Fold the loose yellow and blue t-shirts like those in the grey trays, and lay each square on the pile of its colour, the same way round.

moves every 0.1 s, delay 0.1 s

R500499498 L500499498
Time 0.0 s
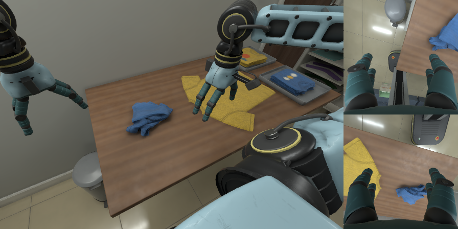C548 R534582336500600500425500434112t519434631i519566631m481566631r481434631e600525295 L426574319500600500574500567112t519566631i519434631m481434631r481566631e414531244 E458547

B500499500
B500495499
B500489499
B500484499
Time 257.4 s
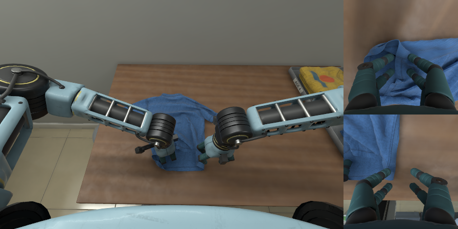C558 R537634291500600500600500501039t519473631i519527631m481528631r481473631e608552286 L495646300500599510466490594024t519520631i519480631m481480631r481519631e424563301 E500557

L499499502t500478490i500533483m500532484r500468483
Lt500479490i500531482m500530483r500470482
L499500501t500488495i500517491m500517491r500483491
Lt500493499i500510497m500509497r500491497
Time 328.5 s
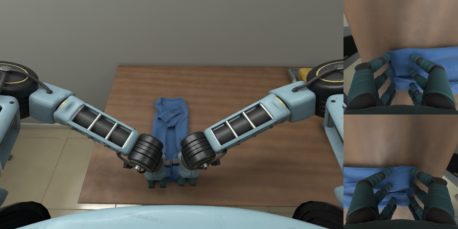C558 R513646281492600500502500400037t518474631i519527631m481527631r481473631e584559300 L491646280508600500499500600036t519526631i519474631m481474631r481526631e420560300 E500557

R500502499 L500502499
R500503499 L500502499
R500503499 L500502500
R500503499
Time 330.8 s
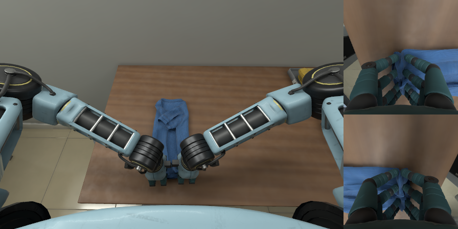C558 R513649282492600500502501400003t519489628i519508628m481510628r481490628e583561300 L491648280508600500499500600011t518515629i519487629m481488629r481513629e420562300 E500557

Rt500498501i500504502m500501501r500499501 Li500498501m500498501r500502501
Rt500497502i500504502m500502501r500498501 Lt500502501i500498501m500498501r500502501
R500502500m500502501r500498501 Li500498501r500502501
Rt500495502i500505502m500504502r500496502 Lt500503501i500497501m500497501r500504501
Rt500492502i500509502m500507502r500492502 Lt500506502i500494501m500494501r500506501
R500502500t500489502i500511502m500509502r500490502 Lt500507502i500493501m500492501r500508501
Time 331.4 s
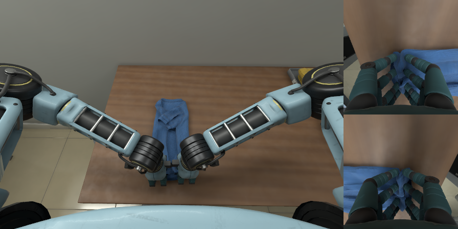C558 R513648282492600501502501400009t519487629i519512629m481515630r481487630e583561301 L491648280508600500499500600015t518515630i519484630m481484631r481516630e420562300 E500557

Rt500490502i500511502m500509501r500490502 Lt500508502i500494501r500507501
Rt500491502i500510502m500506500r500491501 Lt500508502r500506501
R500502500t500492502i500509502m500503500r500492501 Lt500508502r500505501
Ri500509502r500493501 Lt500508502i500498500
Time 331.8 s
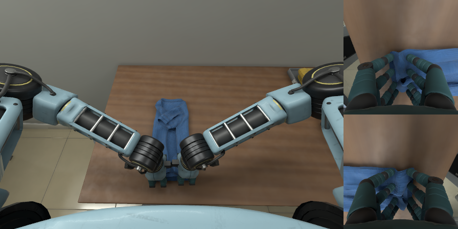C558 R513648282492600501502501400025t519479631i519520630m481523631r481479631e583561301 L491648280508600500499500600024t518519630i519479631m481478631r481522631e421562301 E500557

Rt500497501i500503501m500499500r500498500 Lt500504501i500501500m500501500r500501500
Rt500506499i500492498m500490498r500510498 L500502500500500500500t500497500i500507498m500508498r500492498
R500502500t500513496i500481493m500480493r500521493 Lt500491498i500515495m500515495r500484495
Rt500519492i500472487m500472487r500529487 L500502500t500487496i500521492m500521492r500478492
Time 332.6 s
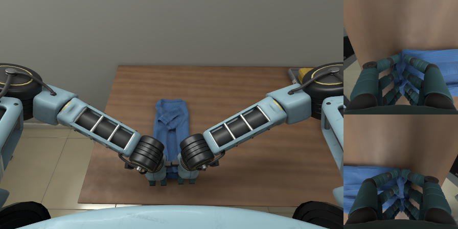C558 R513649281492600500502501400000t519489628i519506626m481510628r481491628e583561300 L491648280508600500499500600002t518511628i519492627m481491627r481509627e421562300 E500557

Rt500500501i500502502m500499500r500502500 L500502499t500500501i500499502m500500501r500500501
R500502499t500499501i500503502m500500501r500500501 Lt500501501i500498501m500499501r500501501
Rt500498501i500503502m500500501r500499501 Lt500501501i500498501m500498501r500502501
Ri500504502m500501501r500498501 Li500497501m500497501r500502501
Rt500497502m500501501r500498501 Lt500502501m500497501r500503501
Rt500497502i500504502m500502501r500497501 Li500497501m500497501r500503501
Rt500495502i500504502r500497502 Lt500504502i500497502m500497502r500504502
Rt500499501i500498500m500496499r500503500 Lt500498500i500506498m500506498r500494498
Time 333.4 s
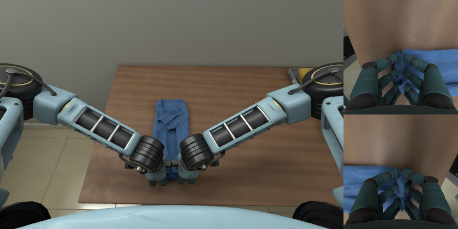C558 R513648282492600501502501400005t519489629i519510629m481513630r481489630e583561301 L491648280508600501499500600009t518512629i519487630m481487630r481513630e421562300 E500557

Rt500503499i500492497m500490496r500508497 Lt500492497i500516493m500516493r500484493
R500502500t500504499i500491497m500489496r500509496 Lt500487495i500523489m500523489r500477489
Rt500505498i500490496m500488495r500511495 Lt500486493i500522488m500522488r500478488
Rt500510496i500484492m500481491r500518491 Lt500482491i500527483m500527483r500473483
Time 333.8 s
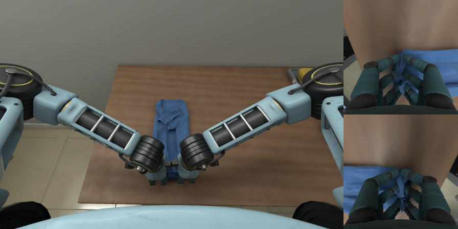C558 R513648282492600501502501400000t519490629i519506629m481510629r481491629e583561300 L491648280508600501499500600001t518510628i519492628m481492629r481508628e421562300 E500557

Rt500515493i500477486m500474485r500525486 Lt500480489i500529480m500530480r500470480
Rt500521488i500470478m500467477r500533477 Lt500479488i500531478m500532477r500469478
Rt500522488i500469477m500466476r500534476
R500502499m500466475
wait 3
L500503499
hold
hold
R501498500 L499498499
R502494500499500501500 L499493499499499499500
R502487501498500502500 L498487500499499498500
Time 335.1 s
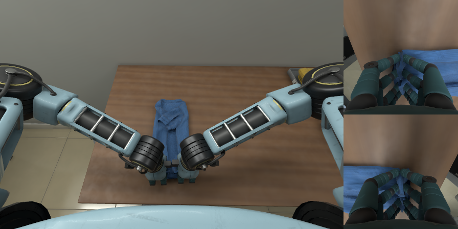C558 R513648282492600500502500400000t519490629i519506628m481509629r481492629e584561300 L491648280508600500499500600001t518509628i519492628m481492629r481508628e420561300 E500557

R502482501498500503500 L498482501498500498500
R502479501498500502500 L498480503498500498500
R502479503498500501500 L499480504
R501480505498500501500 L499479506498500499500
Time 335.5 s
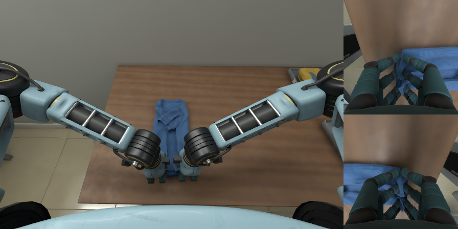C558 R514641282489599498501498400000t519490629i519506629m481509629r481492629e588557299 L490641281510599498498502600001t518509628i519492628m481492629r481508628e416558299 E500557

R500481507498500500500i500468476 L499480507
R499483508 L500483508
R499486507499500500500 L500487506499500500500
Lr500469478
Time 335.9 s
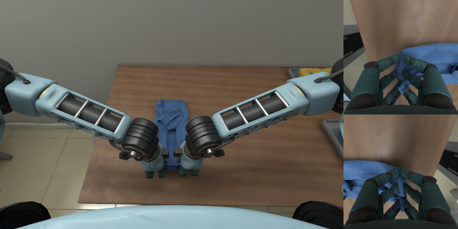C558 R514635285489599496501496400000t519490629i519506629m481509629r481492629e590553298 L490635284511599497498504600001t518509628i519492628m481492629r481508628e414554298 E500557

R500496501 L500496501
hold
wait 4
R501501499 L500501499
hold
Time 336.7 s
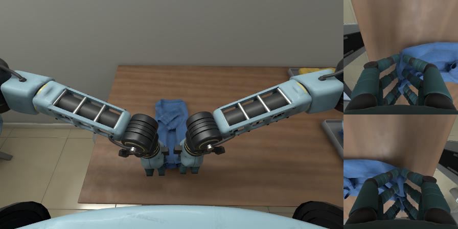C558 R514634286489599496502496400000t519490629i519506629m481509629r481492629e590553298 L490634284511599496498504600001t518509628i519492628m481492629r481508628e414554298 E500557

hold
R500500499
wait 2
R500497500 L500497501
R500494502499500500500 L500495503499500500500
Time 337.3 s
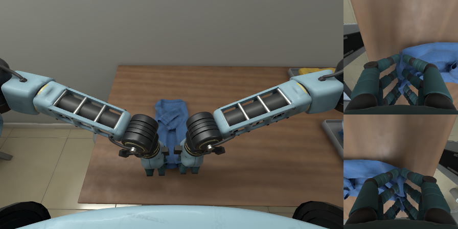C558 R514634286489599496502496400000t519490629i519506629m481509629r481492629e590553298 L490634284511599496498504600001t518509628i519492628m481492629r481508628e414554298 E500557

R500491504 L500491505
R499489507499500500500 L500489507499500500500e498491500
R499486509498500500500e501489499 L500486510499501500500e499492501
R499484512e501491499 L500484513498501500500e496489498
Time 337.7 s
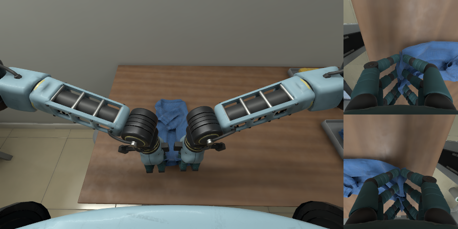C558 R514631288489599494502494400000t519490629i519506629m481509629r481492629e591551298 L490631287511599495498505600001t518509628i519492628m481492629r481508628e413551298 E500557

R499482515498499500500e503489498 L500482516
R499481518497499500500 L500482520497500500500
R500482521497499500500 L500482523497500500500
R500482525497500500500 L500482525497500500500
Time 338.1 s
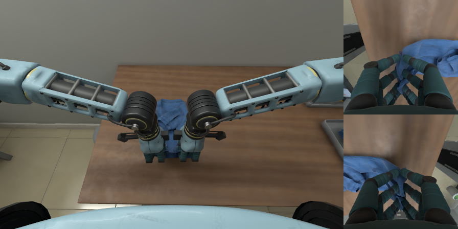C558 R513624294489599491502491400000t519490629i519506629m481510629r481492629e592547297 L490624294511599491499509600001t518509628i519492628m481492629r481508628e411548297 E500557

R499485527497500500500 L499484526497500500500
R499487528497500500500 L499487527497500500500
R499489528497500500500 L499489528497500500500e502495501
R500490528497500500500 L500491529497500500500
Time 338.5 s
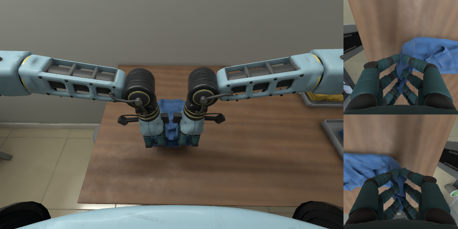C558 R513619304489599487502487401000t519491629i519506629m481510630r481492629e592546297 L490619303511599487499513599001t518509628i519492628m481492629r481508628e411547297 E500557

R500492529496500500500m500465475 L500493530497500500500
R500494530496500500500 L500494530496500500500
R499497530497500500500 L499497530496501500500
R499500530497500500500 L499499530497500499500
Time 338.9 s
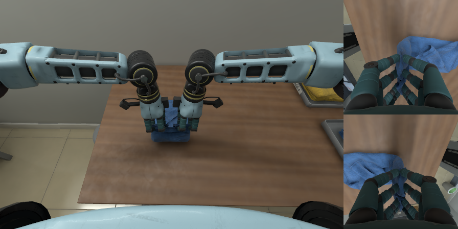C558 R513617315489598482502482402000t519491629i519506629m481510630r481492629e589547298 L490617314511598482499518598001t518509628i519492628m481492629r481508628e414547298 E500557

R499502530497500500500 L499502530497500499500
R500503530496500500500 L500503530497500500500
R500505529496500500500 L500505529496500500500
R500507529496499500500 L500507529496500500500
